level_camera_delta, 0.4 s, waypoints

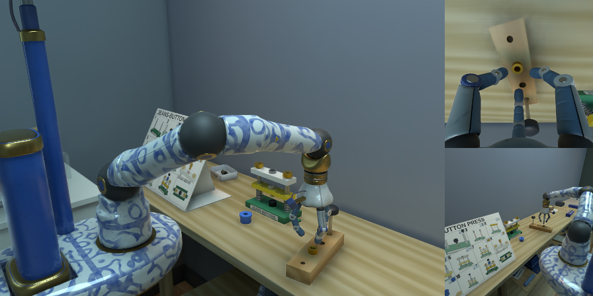R 226 517 909, 0 100 1, -16 0 99, 44, tips 0 -30 147, 26 15 147, -26 15 146. Base. Camera 612, -1 29 96, 100 3 0

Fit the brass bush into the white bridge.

R500517498500500500501t500500500i500500500m500500500 B500500500
